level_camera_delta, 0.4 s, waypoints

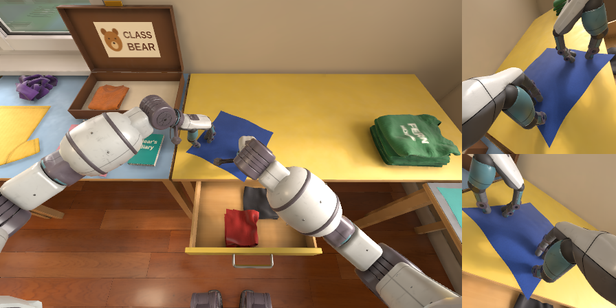R 52 649 373, 0 100 1, 12 -1 99, 26, tips 21 35 153, 30 81 155, 6 82 154. L -116 649 468, 0 100 0, -80 0 -59, 28, tips 21 -34 153, 30 -82 155, 6 -82 155. Base. Head 0 58. Camera 1410, 0 85 53, 100 0 0

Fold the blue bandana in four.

R497502492500487500502t500499500m500500500 L488502473500488500500t500500500i500501500m500500500
